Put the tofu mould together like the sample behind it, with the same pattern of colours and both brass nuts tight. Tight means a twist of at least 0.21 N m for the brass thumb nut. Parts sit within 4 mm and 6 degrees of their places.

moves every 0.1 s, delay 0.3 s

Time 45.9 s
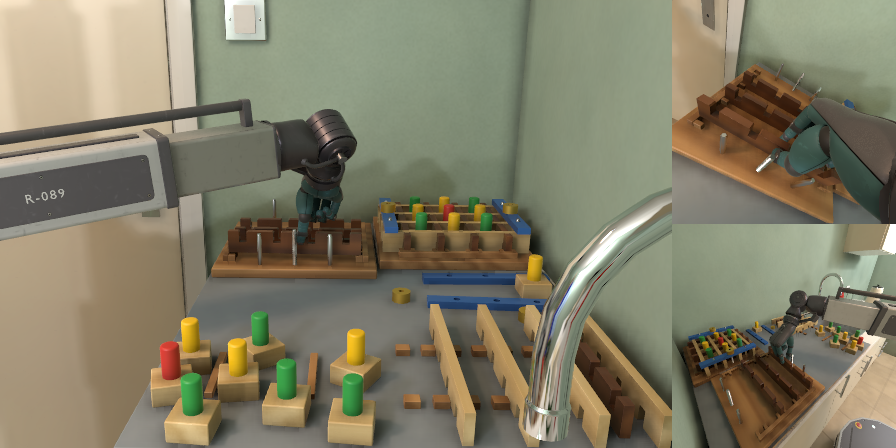C517 R491591522481598500505501600000t516538622i516560622m507532570r492529564l483531556e480545482

R501497499
R501494499
hold
hold
hold
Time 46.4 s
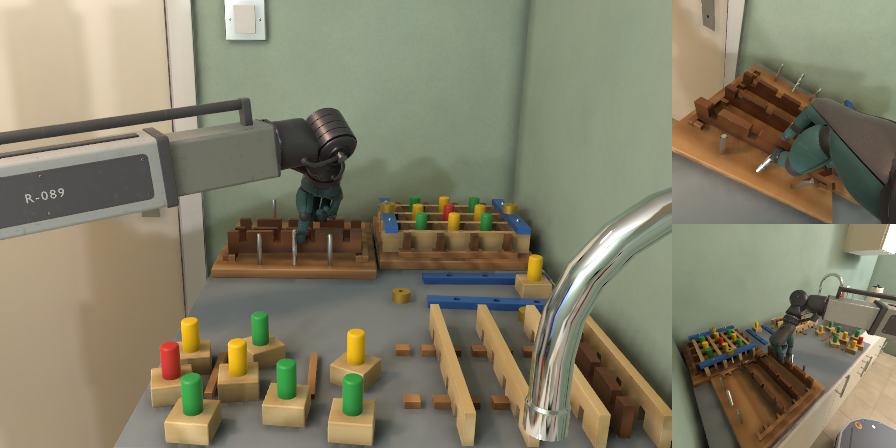C517 R491590522481598500505501600000t515538622i516560622m507532570r492529564l483531556e480544483

R501499499
R502498499500500501500
R503499499
R502502499500499501500
R501505499
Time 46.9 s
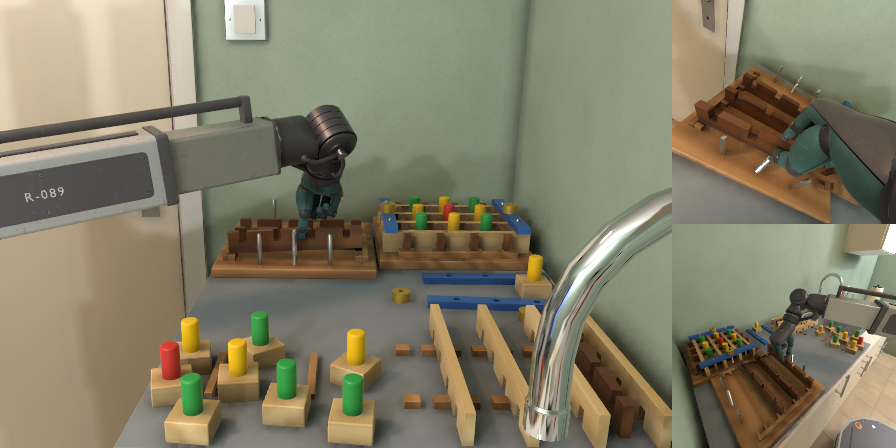C517 R491589522480598500505501600000t515538622i516560622m507532570r492529564l483531556e480543483

R500505499
R500505499
R500505499500500501500
R501505499500500502500
R502505499500500502500
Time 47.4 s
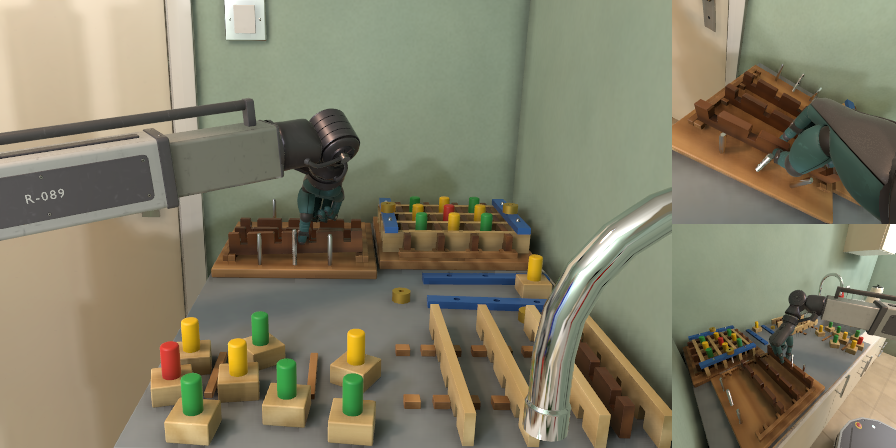C517 R491591522479598500504501600000t515538622i516560622m507532570r492529564l483531556e481544483

R502505499500500502500
R502504499500500502500
hold
R501501500
hold
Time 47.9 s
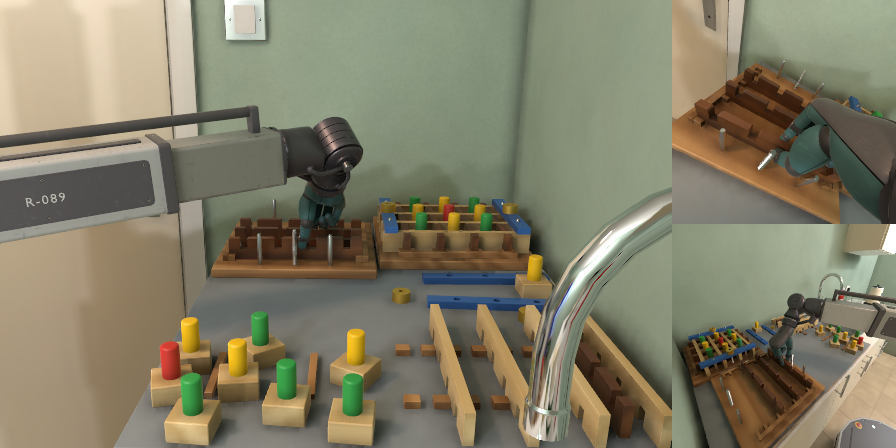C517 R491594522477597500504501600000t515538622i516560622m507532570r492529564l483531556e483547483

hold
R501500499t501506498i501495499r500500499
R501499499t500501500i500499500r500500499
Rt500499500i500501500r499500500l499500500
R500498499r499500500l499500500
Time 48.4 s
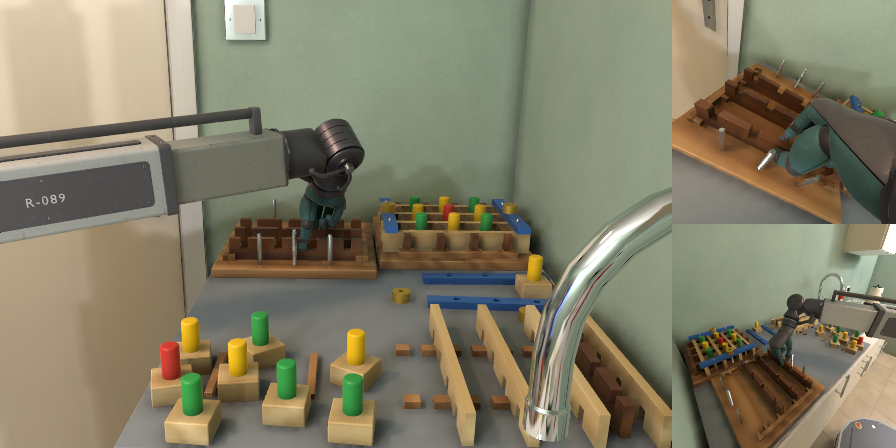C517 R491594522476597500504501600000t515538622i516560622m507532570r492529564l483531556e483548483

R500495499t500499499i500501500r500500499l501500500
R501491499i500501500r501500500l501500500
R501488499t500496500i499505501
R501487499t500493500i499506501m500501508r500500503l500501504
Rm500501506r499501509l500500507
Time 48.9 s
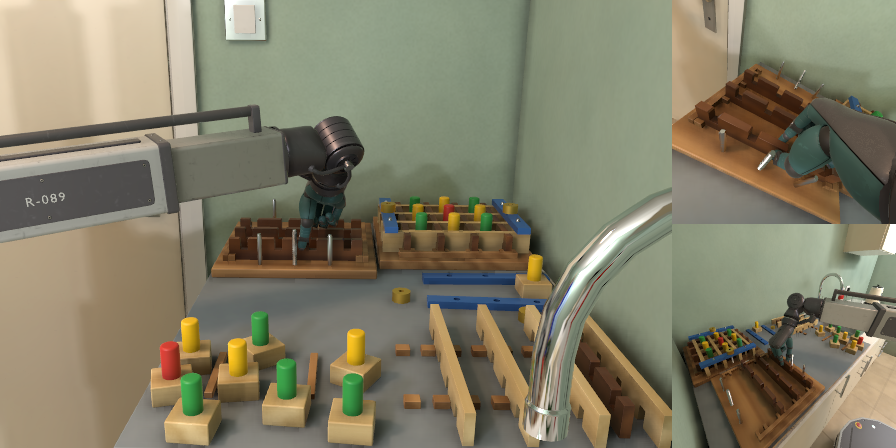C517 R491593522476597500504501600000t515535622i516561622m507532570r492528564l482531556e483547483

R501497500t500496500i500502500m500502511l500500510
Rm500502506l500500505
Rm499502505r500501503l500500505
R501499499t500502500m499502506r500502504l500501506
R501491499t500503500i500498500
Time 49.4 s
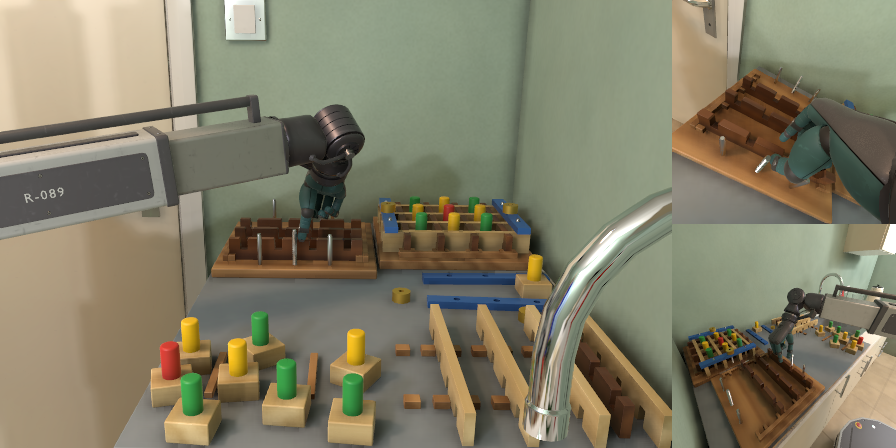C517 R491589522476597500504501600007t515529622i515567623m507534580r492529573l483531564e483543483

R503483497500501500500
R512478486500506500500i500498500
R524477474500511500500t500502500
R533484464501516499500t501507498i501494499m500499497r500499497l500500499
R538493459500518499500t500501500i500499500m501500500r499500500l500501501
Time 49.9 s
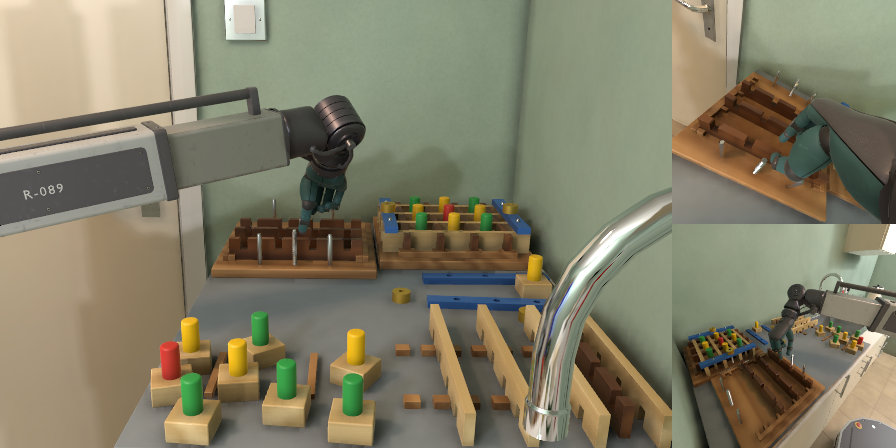C517 R492584521476597500505501600005t515531622i515565623m506536587r492532578l482532570e483540483

R540499456500519499500t500498501m500500501
R541500456500519499500r500500501
R541501456499519499500
R541501456499519499500
R541501456499519498500
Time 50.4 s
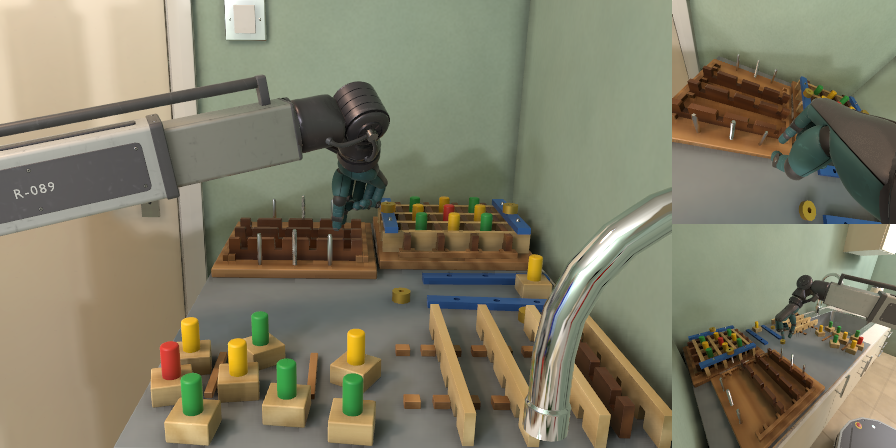C517 R510578502478597508534500594002t515533622i516564622m506536586r491532578l482532570e490535465

R540501457499519498500
R540500457499519499500
R540500457499520499500
R541501457499520498500
R540501457498519498500
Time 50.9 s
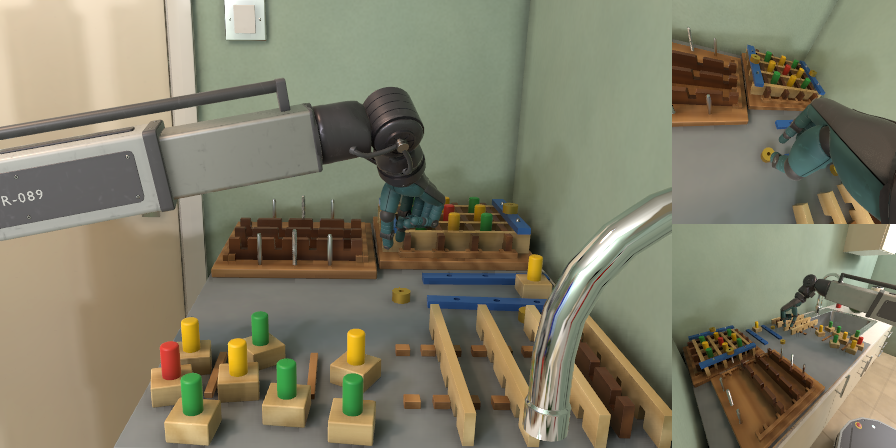C517 R530578479484598514564500577004t515532622i516564622m506536587r491532579l482532570e498534447

R541501457498519499500
R540501457498519499500
R540501457498520499500
R540501458499520499500
R541502458499519499500
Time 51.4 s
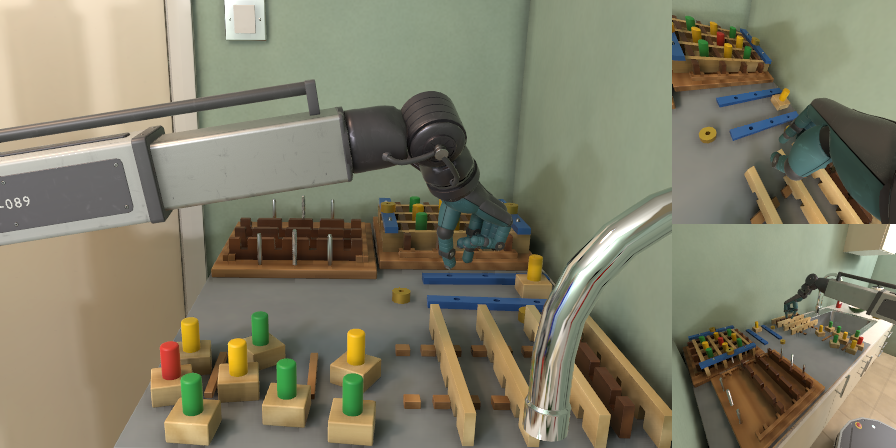C517 R551578457490598517586500551004t515532622i516564622m506536587r491531579l482532570e508534432

R541503457498519499500
R540507458498519499500
R538513461498519499500
R531520468498515499500
R522525478498510499500
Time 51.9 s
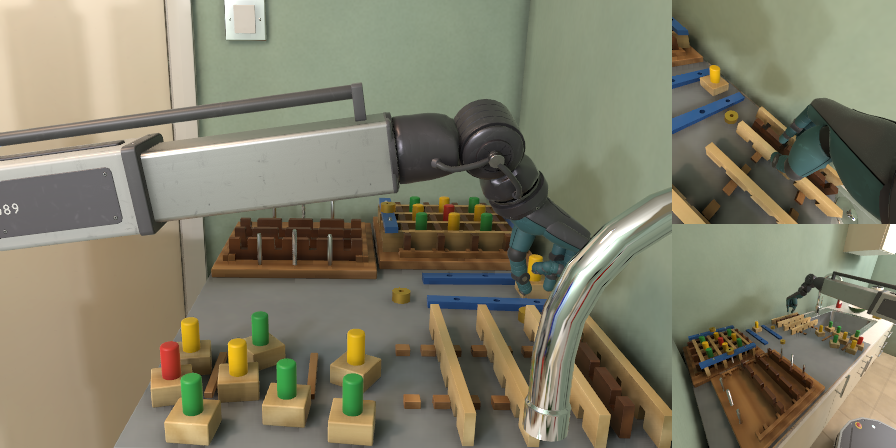C517 R571579434497598517598500519004t515532622i516564622m506536587r491531579l482532570e520534420

R512523488499506499500
R505517496
R501509500
R500503501
hold
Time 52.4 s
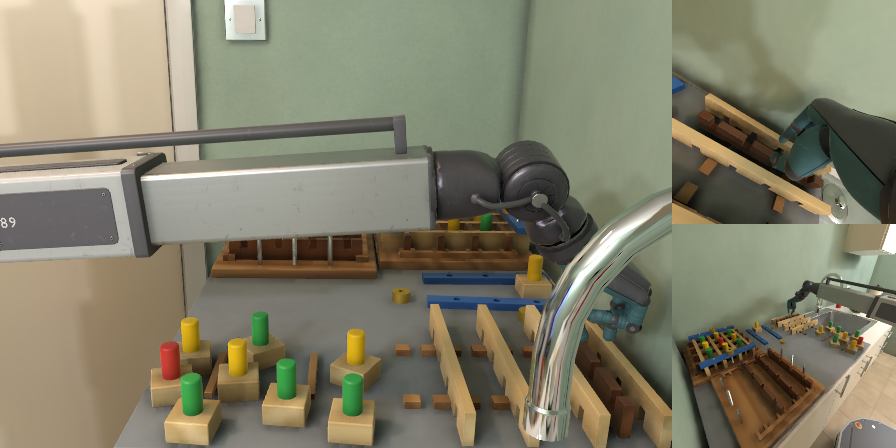C517 R583589422501599516600499499004t515532622i516564622m506536587r491531579l482532570e530542413

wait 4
R500500501
hold
hold
hold
R501506499
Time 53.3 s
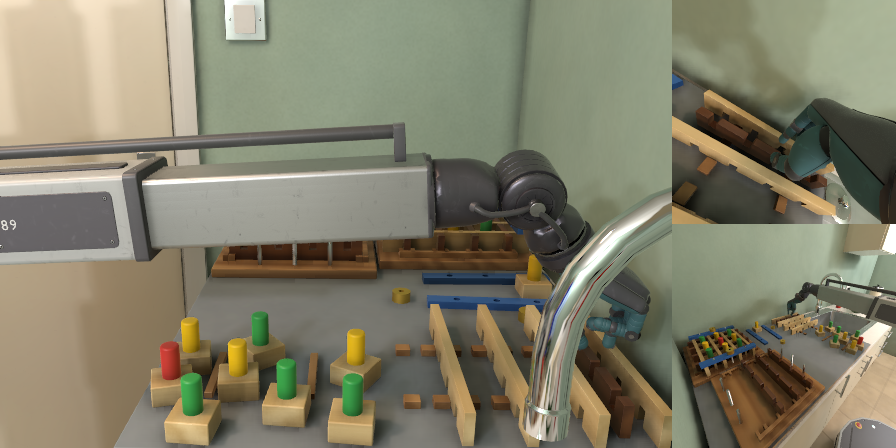C517 R583591422501599516600499499004t515532622i516564622m506536587r491531579l482532570e530544413

R502511499
R502513499
R501512500
R500509500
R500506500
hold
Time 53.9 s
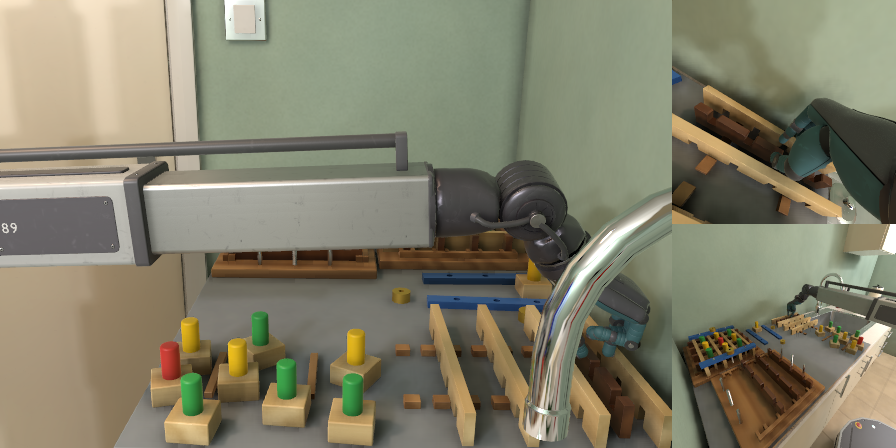C517 R584594422501599516600499499004t515532622i516564622m506536587r491531579l482532570e530547413

hold
hold
Rt500503500i500498500
Rt500506500i501495499
hold
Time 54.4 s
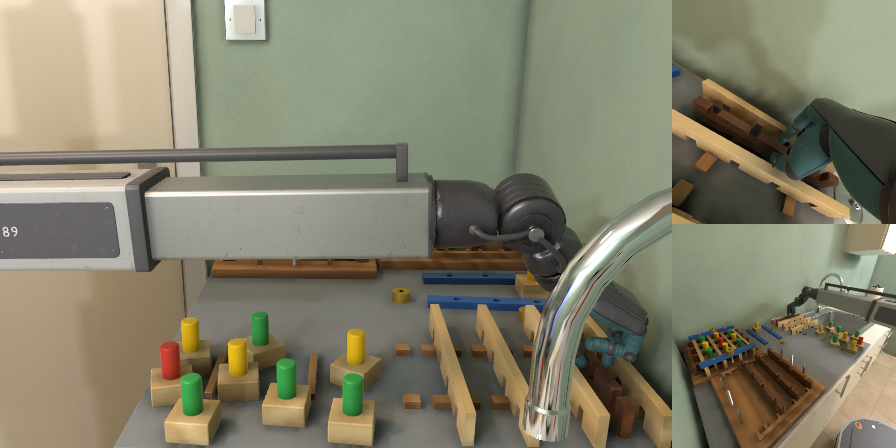C517 R584597422501599516600499499004t515531622i516564622m506536587r491531579l482532570e530550413

R500500500
Rt500502499i499504501r500500499
R500500500t501508497i500498500m500500498r500499497l501500499
Rt501513494i501492498m501498496r500499496l501499496
Rt501513494i502488497m501498496r500499496l502499496
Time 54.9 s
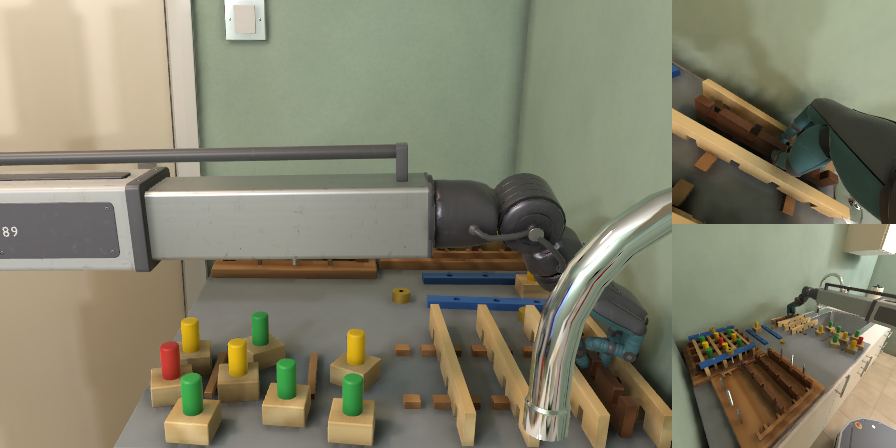C517 R584597422501599516600499499000t515535623i516560622m506536587r491531579l482532570e530550413

Rt501514494i502486496m500498496r500499496l502499496
Rt501514495m500498496r500499496l501499496
R500499500m500498496r500499496l501499496
Rm500499496r500499496l501499496
Rm500499496r500499496l501500496
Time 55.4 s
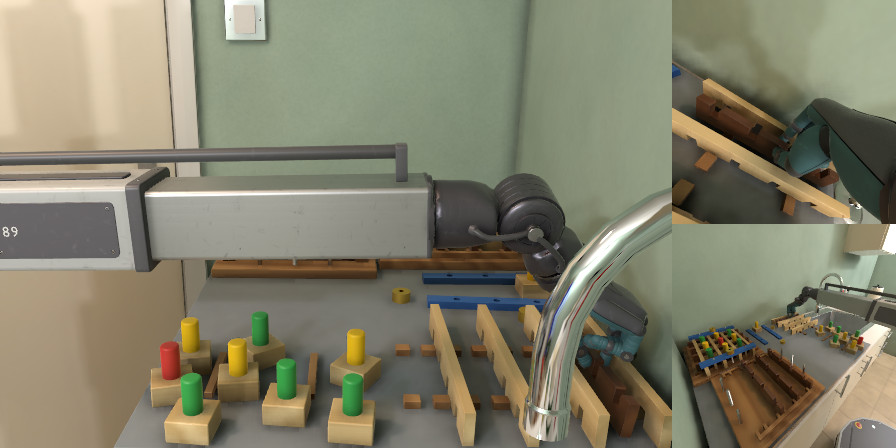C517 R583597422501599516600499499000t516539621i516561622m507534583r492530575l483531566e530550413

R500500500m500499496r500499496
Rm500499496r500499496l500500498
Ri502488497m500499496r500499496l500500498
Rt501513495i502489497m500499496r500500496
R500499500t501511496i502489497m501499496l500501499
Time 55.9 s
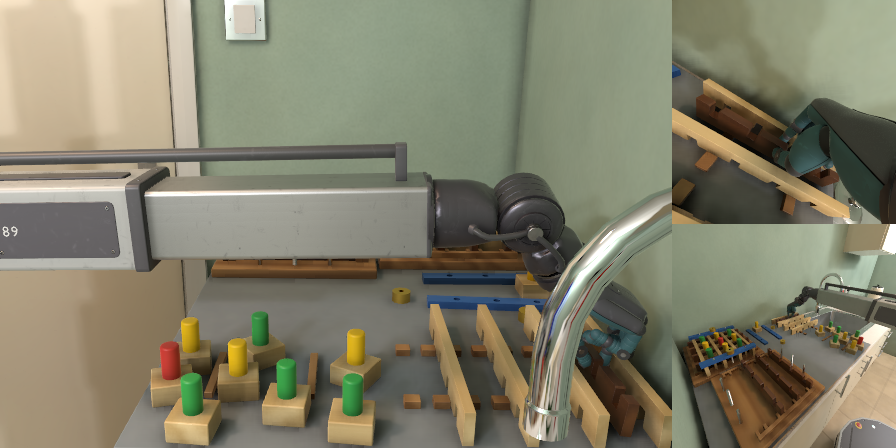C517 R583597422501599516600499499000t516539621i516561622m506533578r492529569l484530559e530549413

R500496500i502490497r500500497
R500490500m500500497r500500497
R499478503500499500500t501510496i501491498m500501498
R496467507500497500500m500501498r500501498
R489462518500494500500
